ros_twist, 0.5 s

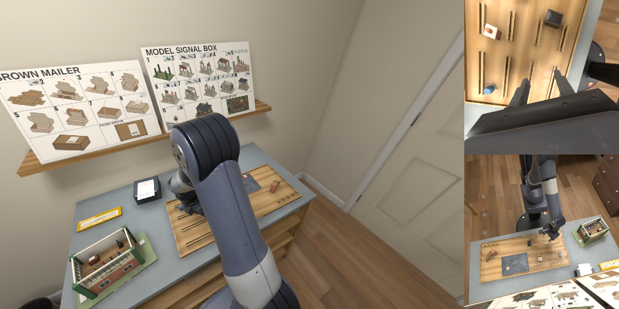R 444 9 100, -3 -23 -97, -89 -43 13, 52. Base. Camera 16 111 755, 68 -39 -62, -50 -87 0

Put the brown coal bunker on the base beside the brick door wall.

twist: {linear: {x: -0.019, y: -0.208, z: -0.061}, angular: {x: -0.19, y: -0.24, z: -0.87}}
gripper: {position: 0.052}
cmd_vel: {linear: {x: 0.000, y: 0.000}, angular: {z: 0.000}}
